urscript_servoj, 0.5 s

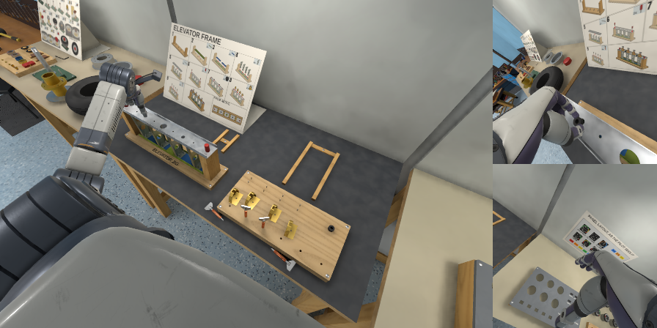R joints 117 89 -67 107 -86 103 -161, 392 -469 557, 0 0 -100, 100 0 0, 96, tips 15 -12 123, 21 106 124, 4 106 125, -13 107 122, -28 104 102. L joints 4 50 29 82 22 -76 32, 441 725 186, 2 3 -100, -51 -86 -3, 5, tips 15 -33 124, 16 -60 125, 7 -45 63, -10 -43 56, -22 -42 51. Torso joints 854. Base. Camera 113 42 699, 51 34 -79, 56 -83 0
servoj([2.0496, 1.5520, -1.1752, 1.8680, -1.5061, 1.7905, -2.8182]) # right
rq_move(0) # right
set_thumb([0.015, -0.012, 0.123]) # right
set_index([0.021, 0.106, 0.124]) # right
set_middle([0.004, 0.106, 0.125]) # right
set_ring([-0.013, 0.107, 0.122]) # right
set_little([-0.028, 0.104, 0.102]) # right
servoj([0.0674, 0.8667, 0.5078, 1.4348, 0.3761, -1.3337, 0.5626]) # left
rq_move(243) # left
set_thumb([0.015, -0.033, 0.124]) # left
set_index([0.016, -0.060, 0.125]) # left
set_middle([0.007, -0.045, 0.063]) # left
set_ring([-0.010, -0.043, 0.056]) # left
set_little([-0.022, -0.042, 0.051]) # left
set_torso([0.854])
set_base([0.000, 0.000, 0.0000])

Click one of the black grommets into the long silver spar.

servoj([0.0789, 0.8715, 0.5008, 1.4053, 0.3681, -1.3106, 0.5593]) # left
rq_move(255) # left
set_thumb([0.016, -0.047, 0.119]) # left
set_index([0.018, -0.046, 0.120]) # left
set_middle([0.007, -0.044, 0.063]) # left
set_ring([-0.010, -0.042, 0.056]) # left
set_little([-0.021, -0.042, 0.051]) # left
set_base([0.000, 0.000, -0.0001])
